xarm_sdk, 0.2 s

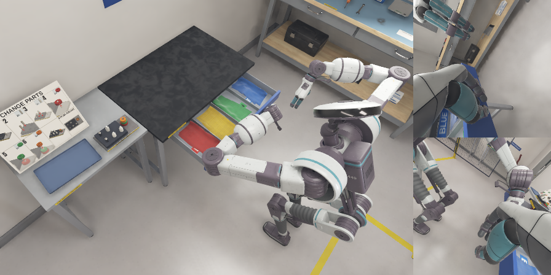R 426 -352 845, 1 0 -100, 0 100 0, 23, tips 21 37 153, 30 79 154, 6 80 154. L 548 -190 761, 46 -1 -89, 0 100 -1, 10, tips 22 -43 153, 30 -73 155, 5 -73 154. Base. Camera 185 928 2158, 31 -44 -84, -75 -66 7
right.set_servo_cartesian([425.6, -351.6, 845.2, -179.9, 0.4, -179.8])
right.set_gripper_position(161)
right.move_thumb(21.4, 36.5, 153.0)
right.move_index(30.0, 79.0, 154.4)
right.move_middle(6.0, 80.0, 154.0)
left.set_servo_cartesian([548.2, -190.3, 760.9, -179.3, 27.4, -179.4])
left.set_gripper_position(68)
left.move_thumb(21.7, -42.8, 153.1)
left.move_index(29.8, -72.7, 154.6)
left.move_middle(5.4, -72.8, 153.5)
base.move(0.0, 0.0, 0.0)

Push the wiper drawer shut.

right.set_servo_cartesian([425.8, -351.5, 845.1, -179.9, 0.4, -179.8])
right.move_thumb(21.4, 36.7, 153.0)
right.move_index(30.0, 78.7, 154.6)
right.move_middle(6.0, 80.5, 153.7)
left.set_servo_cartesian([568.4, -189.0, 761.1, -179.7, 28.5, -179.6])
left.set_gripper_position(73)
left.move_thumb(21.7, -42.6, 153.1)
left.move_index(29.9, -72.7, 154.6)
left.move_middle(5.1, -73.1, 153.7)
